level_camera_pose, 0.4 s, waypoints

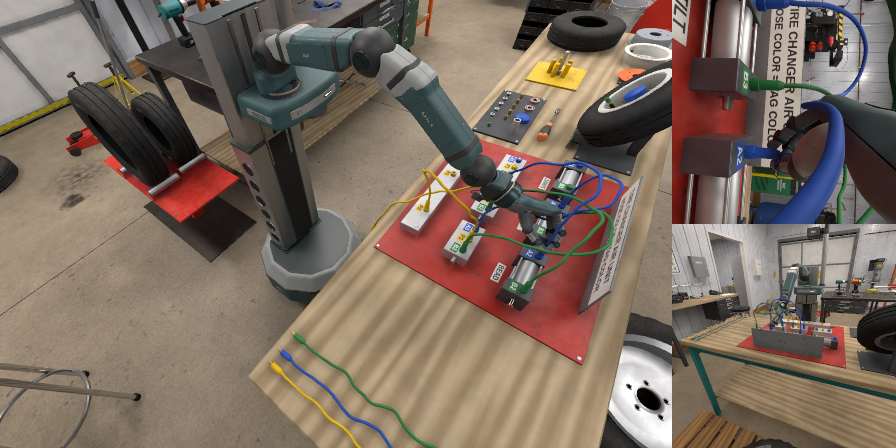R 435 617 394, 17 66 -74, 98 -20 4, 0, tips 12 40 124, 26 57 127, 7 49 123. Base. Camera 1570, -7 78 62, 100 8 0
R609654349517566426598480504000t500500500i500500500m500500500 B500500500

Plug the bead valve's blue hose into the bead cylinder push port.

R608654349517565426598480504022t504488501i499509499m501517502
